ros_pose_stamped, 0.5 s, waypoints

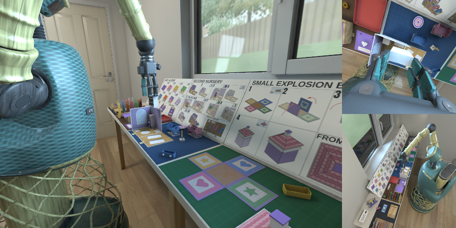R 452 124 214, 1 1 -100, 54 -84 -1, 55. Camera 567 -686 304, -2 97 -24, 100 1 -5
pose: {position: {x: 0.4523, y: 0.1242, z: 0.2143}, orientation: {x: -0.960, y: -0.281, z: -0.004, w: 0.004}}
gripper: {position: 0.0546}

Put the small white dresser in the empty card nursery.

pose: {position: {x: 0.4391, y: 0.1129, z: 0.1141}, orientation: {x: -0.967, y: -0.254, z: 0.001, w: 0.004}}
gripper: {position: 0.0513}
